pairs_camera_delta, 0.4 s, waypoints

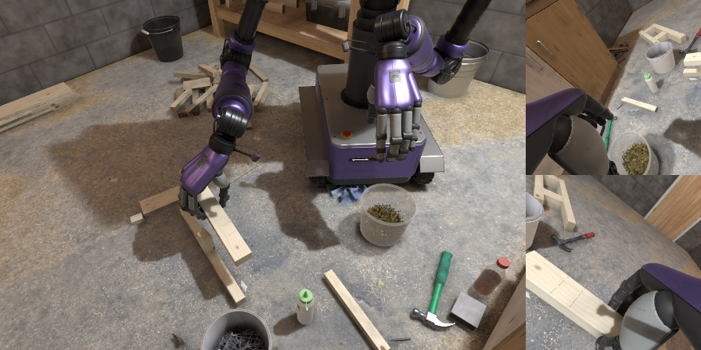R -188 120 1201, 8 70 71, -84 43 -33, 56, tips 27 40 218, 36 122 220, 7 122 219, -22 122 212, -48 120 191. L 381 -130 1094, 7 71 70, 3 -70 71, 168, tips 26 18 216, 37 -182 218, 7 -183 219, -22 -184 213, -49 -181 180. Camera 1103, -7 -71 -70

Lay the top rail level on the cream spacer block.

R: position x=-27 y=+57 z=-37 rotation rx=-0.8 ry=-0.7 rz=+0.0 grip=-15 thumb thumb_x=+1 thumb_y=+23 thumb_z=-5 index index_x=+0 index_y=-14 index_z=-3 middle middle_x=+0 middle_y=-7 middle_z=-2 ring ring_x=+0 ring_y=-3 ring_z=+0 little little_x=+0 little_y=+0 little_z=+0 | L: position x=+0 y=+0 z=+0 rotation rx=+0.0 ry=+0.0 rz=+0.0
